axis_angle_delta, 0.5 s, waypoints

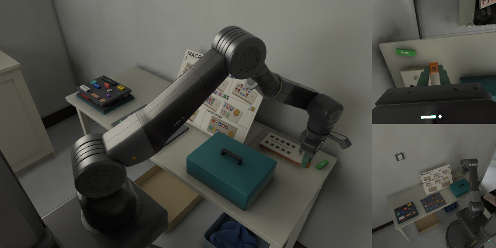R 648 -327 57, 1 0 -100, -100 -1 -1, 23. Base. Camera -124 -475 759, 57 54 -62, 68 -73 -1

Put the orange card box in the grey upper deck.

position: -5.4 18.5 4.3; rotation: 0.55 0.83 0.10 0.2; gripper: 0.0
base: 0.0 0.0 0.0
